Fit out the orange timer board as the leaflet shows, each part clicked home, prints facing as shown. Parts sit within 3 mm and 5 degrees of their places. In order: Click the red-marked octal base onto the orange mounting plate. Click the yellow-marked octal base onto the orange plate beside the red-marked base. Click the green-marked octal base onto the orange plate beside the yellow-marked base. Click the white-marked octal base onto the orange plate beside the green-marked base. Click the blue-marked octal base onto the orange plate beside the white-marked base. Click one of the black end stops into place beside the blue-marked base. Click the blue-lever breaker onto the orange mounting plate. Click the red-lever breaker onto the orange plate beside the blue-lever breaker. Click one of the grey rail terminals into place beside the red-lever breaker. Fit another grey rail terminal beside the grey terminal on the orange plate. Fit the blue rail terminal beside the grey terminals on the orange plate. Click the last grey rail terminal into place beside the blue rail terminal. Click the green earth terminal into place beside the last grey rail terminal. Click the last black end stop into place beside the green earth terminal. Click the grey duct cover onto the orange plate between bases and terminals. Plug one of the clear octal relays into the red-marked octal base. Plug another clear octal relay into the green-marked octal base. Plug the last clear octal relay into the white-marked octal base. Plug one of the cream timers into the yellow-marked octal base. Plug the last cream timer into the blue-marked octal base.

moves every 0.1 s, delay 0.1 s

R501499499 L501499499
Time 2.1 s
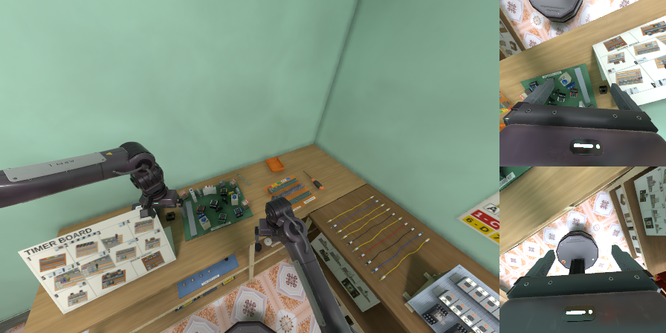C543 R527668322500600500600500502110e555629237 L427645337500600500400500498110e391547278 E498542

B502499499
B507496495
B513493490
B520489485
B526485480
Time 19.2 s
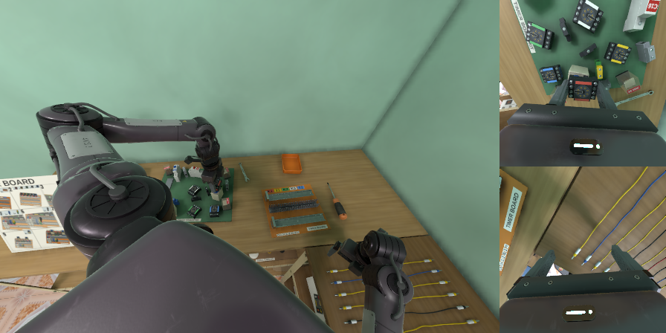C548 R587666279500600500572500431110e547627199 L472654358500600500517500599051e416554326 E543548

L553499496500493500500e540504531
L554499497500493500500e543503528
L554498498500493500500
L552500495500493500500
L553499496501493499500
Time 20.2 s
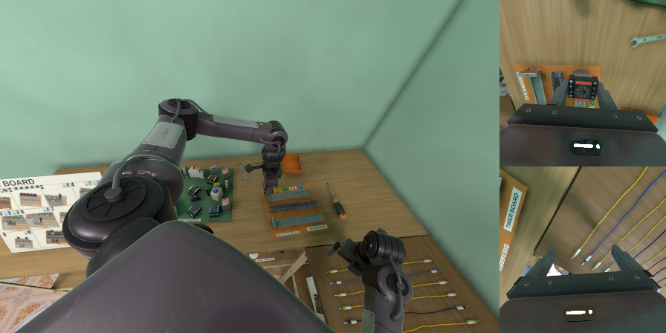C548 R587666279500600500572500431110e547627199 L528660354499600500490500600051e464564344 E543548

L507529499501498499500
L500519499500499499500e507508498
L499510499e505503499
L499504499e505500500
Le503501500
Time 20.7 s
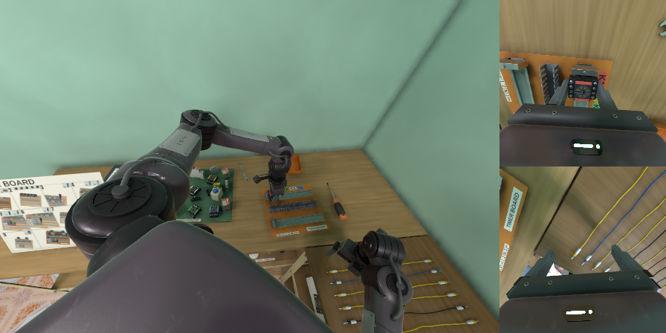C548 R587666279500600500572500431110e547627199 L532672354500600500487500599051e468568343 E543548

hold
hold
hold
hold
L497499498
L495500498
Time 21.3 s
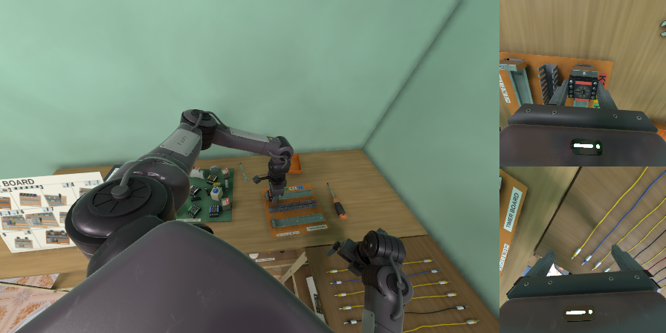C548 R587666279500600500572500431110e547627199 L531672354500600500487500599051e467568343 E543548

L496502498
L498504498
L500505499
L500505499
L500505499
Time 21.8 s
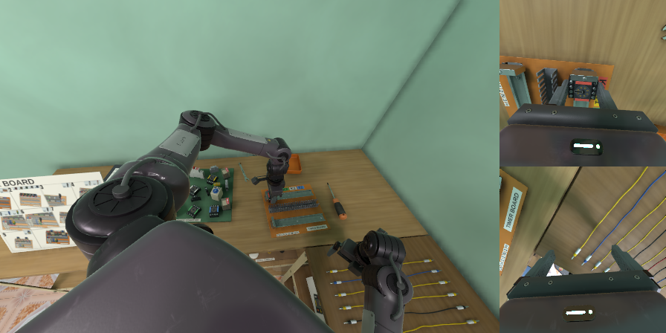C548 R587666279500600500572500431110e547627199 L530675354500600500487500599051e467569343 E543548

L500507499
L499511499
L499515499500499500500
L499515498
L498516498
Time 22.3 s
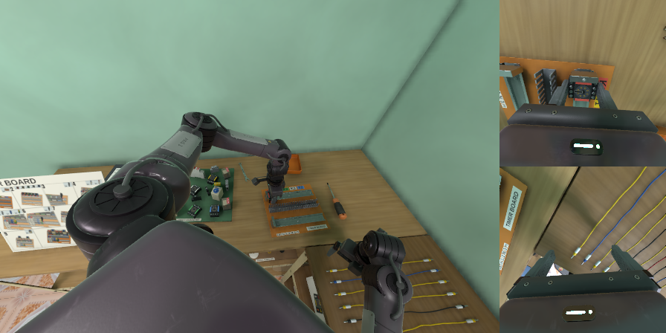C548 R587666280500600500572500431110e548627201 L531676356500600500487500599051e469570344 E543548

hold
R501500501 L498514498
L498507498
L498499498
L498497498
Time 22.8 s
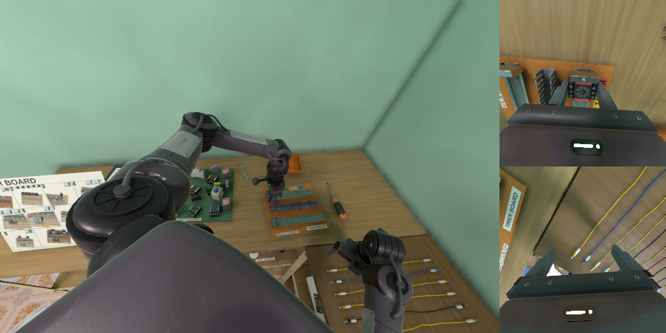C548 R587666279500600500572500431110e547627200 L531675355500600500487500599051e467570343 E543548

hold
hold
hold
L499497498500500500514
hold
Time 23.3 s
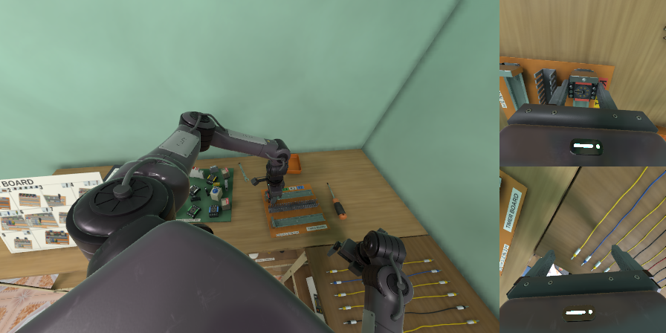C548 R586666278500600500572500431110e547627198 L530675354500600500487500599051e466570342 E543548

hold
hold
hold
hold
L501498499
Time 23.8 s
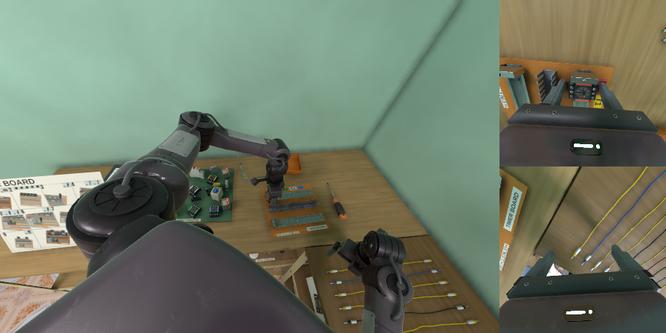C548 R587666279500600500572500431110e547627199 L530675354500600500487500599065e466570343 E543548

L500487499
L499474499
L493463501500503500500e488482503
L484458503500506500500e482478503
L472465508500507500500
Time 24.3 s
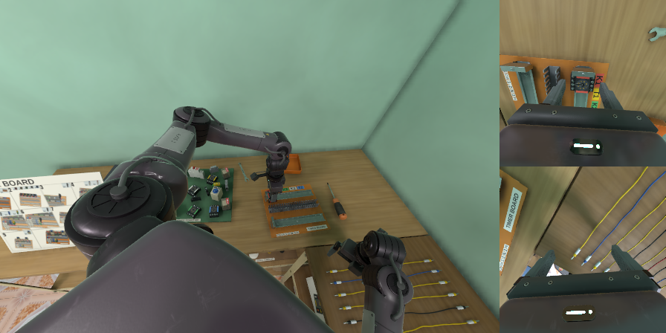C548 R587666279500600500572500431110e547627199 L527660355500600501491500600065e460562344 E543548

L460478512500508501500
L454490515500509501500
L452497515500509500500
L451499515500509500500
L451499515500509500500
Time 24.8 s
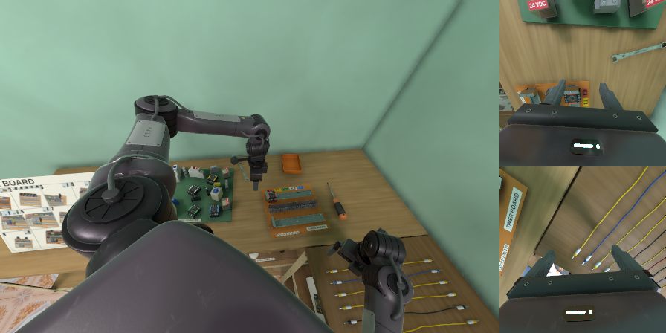C548 R587666279500600500572500431110e547627199 L503654364500600501508499600065e439557340 E543548

L452499515500508500500
L452499515500508500500
L451499515500508501500
L452499515500509501500
L452499516500509500500
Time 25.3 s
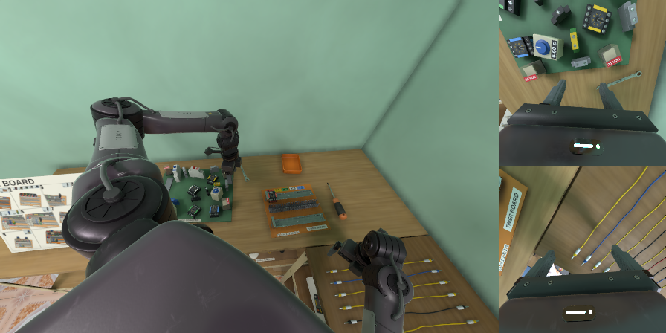C548 R587666279500600500572500431110e547627199 L479654372500600500522500597065e423555331 E543548

L453499515500508500500
L461499512500507500500
L471499508501505500500
L482499505501503500500
L489499502500502501500
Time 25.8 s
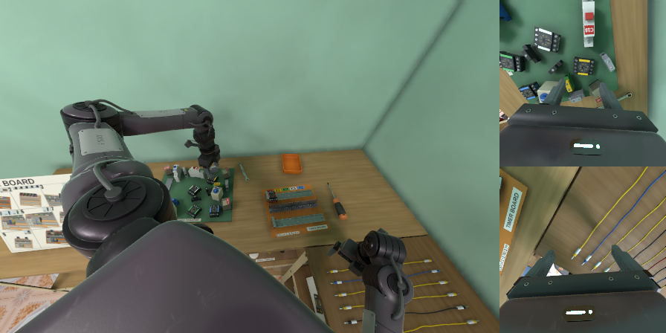C548 R587666279500600500572500431110e548627199 L458654379500600500535500594065e416554326 E543548

L495499500
L499499499
hold
hold
L499507499
